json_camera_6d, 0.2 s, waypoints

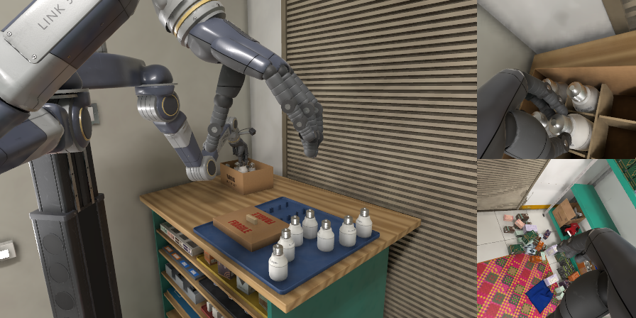R 24 -19 369, 4 97 25, 98 2 -22, 96, tips 15 -12 123, 21 106 124, 4 106 125, -13 107 122, -28 104 102. L 20 18 1531, 6 97 25, -34 25 -91, 19, tips 15 -30 124, 24 -64 125, 7 -65 125, -10 -42 56, -22 -42 51. Base. Camera 510, -4 -97 -25
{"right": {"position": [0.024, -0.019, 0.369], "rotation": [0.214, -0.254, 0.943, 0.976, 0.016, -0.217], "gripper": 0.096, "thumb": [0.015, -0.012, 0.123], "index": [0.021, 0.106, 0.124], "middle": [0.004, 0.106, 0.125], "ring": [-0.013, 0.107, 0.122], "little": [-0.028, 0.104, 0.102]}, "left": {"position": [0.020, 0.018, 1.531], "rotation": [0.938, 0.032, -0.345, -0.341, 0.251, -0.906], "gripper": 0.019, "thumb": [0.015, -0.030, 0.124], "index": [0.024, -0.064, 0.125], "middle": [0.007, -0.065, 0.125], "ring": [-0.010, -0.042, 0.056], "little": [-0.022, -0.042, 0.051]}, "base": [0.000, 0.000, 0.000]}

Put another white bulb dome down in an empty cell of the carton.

{"right": {"position": [0.024, -0.019, 0.369], "rotation": [0.214, -0.255, 0.943, 0.976, 0.015, -0.217], "gripper": 0.096, "thumb": [0.015, -0.012, 0.123], "index": [0.021, 0.106, 0.124], "middle": [0.004, 0.106, 0.125], "ring": [-0.013, 0.107, 0.122], "little": [-0.028, 0.104, 0.102]}, "left": {"position": [0.021, 0.033, 1.534], "rotation": [0.938, 0.032, -0.344, -0.341, 0.252, -0.906], "gripper": 0.005, "thumb": [0.016, -0.039, 0.121], "index": [0.022, -0.059, 0.124], "middle": [0.006, -0.061, 0.124], "ring": [-0.010, -0.042, 0.057], "little": [-0.021, -0.041, 0.052]}, "base": [0.000, 0.000, 0.000]}
